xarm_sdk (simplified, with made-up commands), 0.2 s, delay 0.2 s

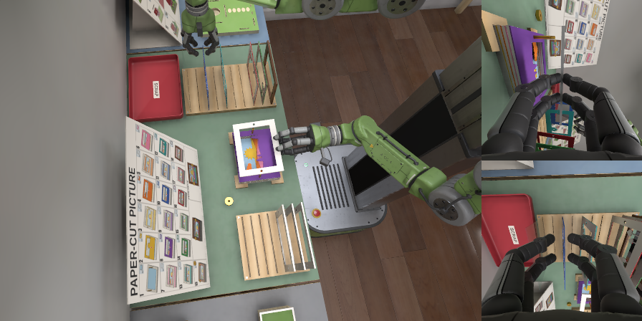R 619 -322 162, 0 0 -100, -100 -1 0, 19, tips 18 -18 146, 18 17 147, -18 17 147, -18 -17 147. L 419 0 96, 99 0 -12, 12 0 99, 0, tips 18 6 145, 18 -7 146, -18 -7 146, -18 6 146. Base. Camera 621 342 941, -9 -34 -94, -99 13 5
right.set_servo_cartesian([618.9, -322.0, 162.3, -179.9, 0.1, -89.7])
right.set_gripper_position(126)
right.move_thumb(18.3, -17.7, 146.4)
right.move_index(18.4, 17.1, 146.7)
right.move_middle(-18.4, 17.4, 146.5)
right.move_ring(-18.4, -17.4, 146.5)
left.set_servo_cartesian([418.7, 0.5, 96.2, 96.6, 0.0, 90.3])
left.set_gripper_position(0)
left.move_thumb(18.4, 6.4, 145.2)
left.move_index(18.4, -6.6, 145.9)
left.move_middle(-18.4, -6.5, 145.9)
left.move_ring(-18.4, 6.4, 145.6)
base.move(0.0, 0.0, 0.0)

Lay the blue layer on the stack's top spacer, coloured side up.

right.set_servo_cartesian([618.8, -321.9, 162.3, -179.9, 0.1, -89.7])
right.set_gripper_position(127)
right.move_thumb(18.3, -17.8, 146.5)
right.move_index(18.4, 17.4, 146.8)
right.move_middle(-18.4, 17.8, 146.6)
right.move_ring(-18.4, -17.7, 147.0)
left.set_servo_cartesian([417.5, 0.9, 93.9, 96.0, -0.1, 90.2])
left.move_thumb(18.3, -22.5, 126.3)
left.move_index(18.4, 35.3, 113.3)
left.move_middle(-18.4, 35.3, 112.3)
left.move_ring(-18.4, -33.3, 114.0)
base.move(0.1, 0.0, 0.0)
